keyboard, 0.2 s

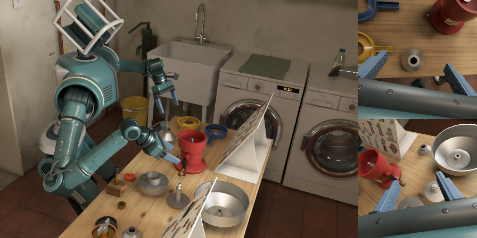R 27 699 1080, 71 63 33, 33 12 -94, 70. L 3 724 1529, 36 90 -24, -56 0 -83, 110. Base. Camera 914, 3 46 89, 100 -7 0

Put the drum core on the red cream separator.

R> d10 f23 s2 k2 e6 j5
